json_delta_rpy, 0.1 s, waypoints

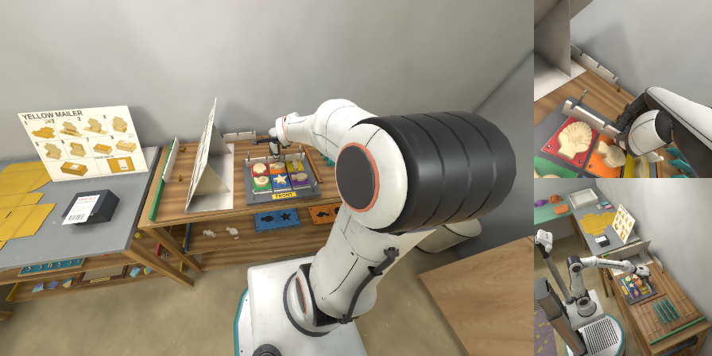R 619 4 81, 7 -2 -100, 100 -6 7, 1, tips 21 54 177, 35 76 178, 10 77 178, -14 61 79, -31 59 72. Base. Camera 17 144 652, 64 -10 -76, -16 -99 0

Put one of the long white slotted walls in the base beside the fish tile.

{"arm": {"position": {"x": -1.2, "y": -0.2, "z": -1.3}, "rotation": {"roll": 0.2, "pitch": -0.3, "yaw": 0.4}, "grip": 0.04, "thumb": {"thumb_x": -0.2, "thumb_y": -2.2, "thumb_z": -0.8}, "index": {"index_x": 0.0, "index_y": 2.0, "index_z": 0.0}, "middle": {"middle_x": 0.4, "middle_y": 2.5, "middle_z": -0.9}, "ring": {"ring_x": -0.2, "ring_y": 0.4, "ring_z": -0.3}, "little": {"little_x": 0.8, "little_y": -0.6, "little_z": -0.2}}, "base": {"forward": 0.2, "left": -0.8, "turn_left": 0.0}}
